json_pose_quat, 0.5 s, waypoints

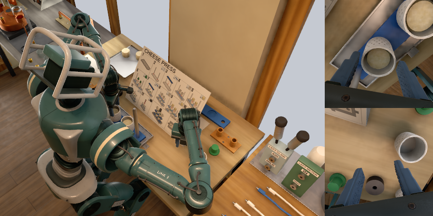R 314 -305 125, 1 1 -100, 50 -87 0, 51. L 242 80 96, -1 1 -100, -87 -50 0, 62. Base. Camera -215 -710 1213, 43 44 -78, 71 -70 0
{"right": {"position": [0.314, -0.305, 0.125], "rotation": [0.003, -0.966, -0.257, -0.005], "gripper": 0.051}, "left": {"position": [0.242, 0.080, 0.096], "rotation": [0.003, -0.866, 0.500, 0.006], "gripper": 0.062}, "base": [0.000, 0.000, 0.000]}

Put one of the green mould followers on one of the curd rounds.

{"right": {"position": [0.409, -0.357, 0.096], "rotation": [0.017, -0.965, -0.256, -0.059]}, "left": {"position": [0.246, 0.082, 0.114], "rotation": [0.003, -0.868, 0.496, 0.006], "gripper": 0.063}}
